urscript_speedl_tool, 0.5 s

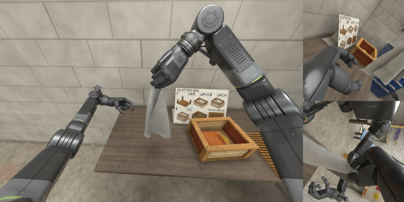R 16 169 341, -59 70 40, -32 26 -91, 0, tips 14 42 124, 24 50 125, 3 45 124, -10 43 56, -22 42 51. L -142 402 461, 66 32 -68, -71 -1 -70, 40, tips 15 -19 124, 24 -74 125, 6 -74 125, -10 -40 66, -22 -39 60. Base. Head 3 35. Camera 669, 0 59 81, 100 0 0

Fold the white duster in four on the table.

speedl(in_tool([0.000, 0.002, -0.001, -0.04, 0.00, -0.04]), a=5) # right
rq_move(255) # right
set_thumb([0.000, 0.000, 0.000]) # right
set_index([0.000, 0.000, 0.000]) # right
set_middle([0.000, 0.000, 0.000]) # right
set_ring([0.000, 0.000, 0.000]) # right
set_little([0.000, 0.000, 0.000]) # right
speedl(in_tool([0.003, 0.001, 0.000, 0.00, 0.00, 0.00]), a=5) # left
rq_move(147) # left
set_thumb([0.000, 0.000, 0.000]) # left
set_index([0.000, 0.000, 0.000]) # left
set_middle([0.000, 0.000, 0.000]) # left
set_ring([0.000, 0.000, 0.000]) # left
set_little([0.000, 0.000, 0.000]) # left
set_base([0.000, 0.000, 0.000])
set_head([0.00, 0.00])
